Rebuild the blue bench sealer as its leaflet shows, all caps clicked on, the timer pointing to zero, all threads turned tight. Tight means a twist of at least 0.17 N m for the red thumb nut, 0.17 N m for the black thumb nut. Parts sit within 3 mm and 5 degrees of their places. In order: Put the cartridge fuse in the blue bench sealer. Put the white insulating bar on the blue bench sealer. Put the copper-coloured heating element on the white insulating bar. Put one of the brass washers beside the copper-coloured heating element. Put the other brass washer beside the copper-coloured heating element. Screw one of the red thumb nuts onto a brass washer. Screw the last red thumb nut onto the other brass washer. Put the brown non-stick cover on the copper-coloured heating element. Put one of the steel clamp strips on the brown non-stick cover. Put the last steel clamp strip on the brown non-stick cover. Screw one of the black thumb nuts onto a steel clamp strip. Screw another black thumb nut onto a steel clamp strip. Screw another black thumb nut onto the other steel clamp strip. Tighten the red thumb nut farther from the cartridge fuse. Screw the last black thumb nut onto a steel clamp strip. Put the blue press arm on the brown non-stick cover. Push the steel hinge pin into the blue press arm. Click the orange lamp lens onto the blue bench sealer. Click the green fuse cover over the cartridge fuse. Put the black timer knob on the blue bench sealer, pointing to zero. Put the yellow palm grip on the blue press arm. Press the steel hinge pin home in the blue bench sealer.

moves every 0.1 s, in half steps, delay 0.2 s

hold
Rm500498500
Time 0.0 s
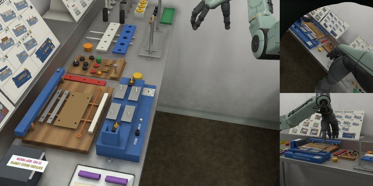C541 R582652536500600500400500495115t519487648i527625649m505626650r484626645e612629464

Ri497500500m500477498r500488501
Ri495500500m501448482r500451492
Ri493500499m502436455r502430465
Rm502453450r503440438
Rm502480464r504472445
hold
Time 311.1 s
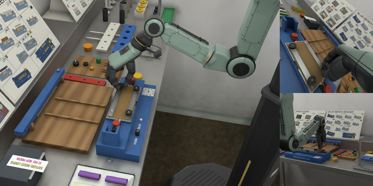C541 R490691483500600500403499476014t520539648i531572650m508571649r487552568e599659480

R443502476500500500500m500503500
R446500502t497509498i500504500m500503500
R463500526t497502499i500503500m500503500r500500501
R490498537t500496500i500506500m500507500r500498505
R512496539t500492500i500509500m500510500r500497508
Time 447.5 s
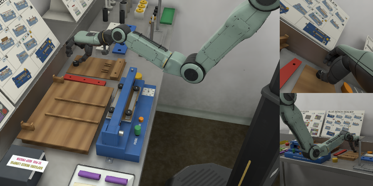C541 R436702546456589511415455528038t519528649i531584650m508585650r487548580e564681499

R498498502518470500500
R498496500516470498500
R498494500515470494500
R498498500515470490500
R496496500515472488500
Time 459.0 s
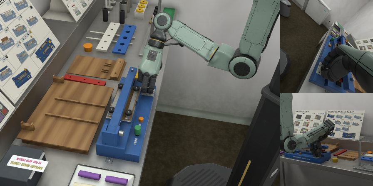C541 R519699489490599503470500405019t519536649i531575650m508574650r486552568e604659480

R500506500t502516495i498491497m500491497
R502512500t503520494i498489497m500490496
R502514500i498489496
R500514502t503522492i498488496m500489495
R500518502t503525491i498487496m499488495
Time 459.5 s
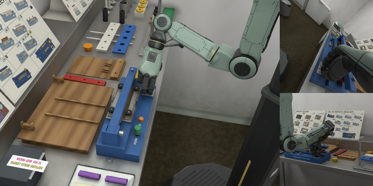C541 R518700489490599503470500405019t519536649i531574650m508574650r486552568e604659480

R500522500t504528490i497486496m499487495
Rt503529490i497486495m499486494
R500522502
R500522502
hold
hold
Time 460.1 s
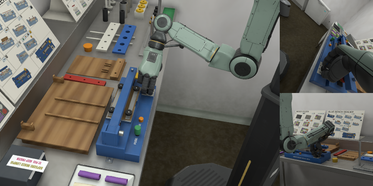C541 R518700489489599503470499405018t519536648i531573649m508573649r486552568e604659480

R500516502
R500512502
R500506502
R500500502
R500496502
R500492502
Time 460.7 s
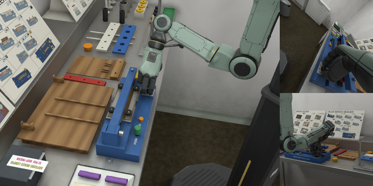C541 R518700489489599503470500405018t519536648i531574649m508573649r486552568e604659480

hold
hold
hold
R500504500
R500510500
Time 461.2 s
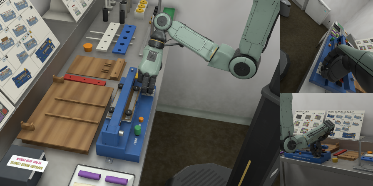C541 R518699489490599503470500405018t519537648i531574650m508573650r486552568e604659480

R500512500t503525491m500487494
R500512500t502520494i498489497m500490496r500500499
R500516500t502523492i498488496m500488495
R500520502t503526491i498487496m499487495
R500526502500500498500t504529490i498486496m499486494
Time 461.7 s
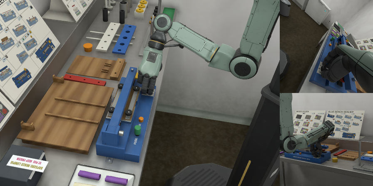C541 R518700489489599503470500405018t519536648i531574650m508573650r486552567e604659480

R502528502
R502530502
hold
hold
R502524502
R502516502
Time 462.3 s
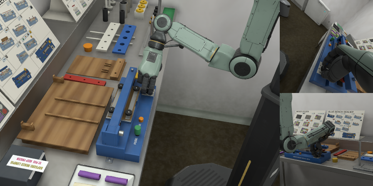C541 R518700489489599502470499405017t519536648i531573649m508572649r486552567e603659480

R502510502
R502504502
R502498502
R502492500
hold
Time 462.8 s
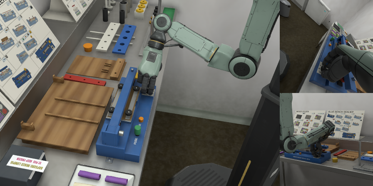C541 R518700489490599503470500405017t519537648i532574650m507573650r486552567e603659480

hold
Rt502522493i497488496m500489495
Rt502520494i497489496m500490496
hold
R500506502
R500512502
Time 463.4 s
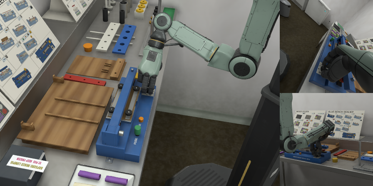C541 R519699489490599503470500405018t520537648i531574650m508573650r486552567e604659480

R500514502t502522493i498488496m500489495
R502514500t502525492i498487496m500488495
R502520500t502527490i498486495m499486494
R502524502t503529490i497485495
R502530502
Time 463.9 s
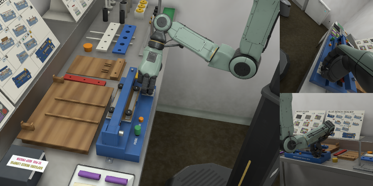C541 R518700489489599503470500405018t519536649i531574650m508573650r486552567e604659480

R500534502
R500534502
hold
hold
R500528502
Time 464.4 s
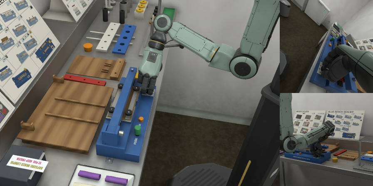C541 R519700489489599502470499405017t519536648i530573649m507572649r486552567e603659480

R500520502
R500512502
R500506502
R500498502
R500492500
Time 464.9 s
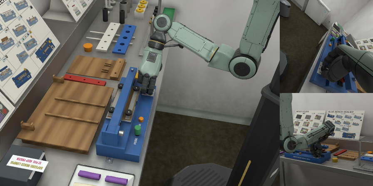C541 R519700489490599502470499405017t519536648i531574650m507572649r486552567e603659480

R500492500
Rt503526491i498486495m500487494
Rt502520494i498489497m501490496
hold
hold
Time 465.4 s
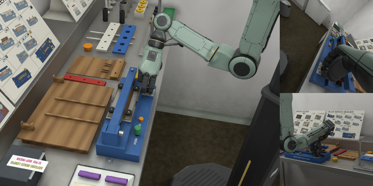C541 R519699489490599503470500405018t519537648i531574650m507573650r486552567e603659480

R500502502
R500504502
R500506502t502522493i498488496m499489495
Rt502524492i498486495m499487494
Rt502527490i498485494m499486493
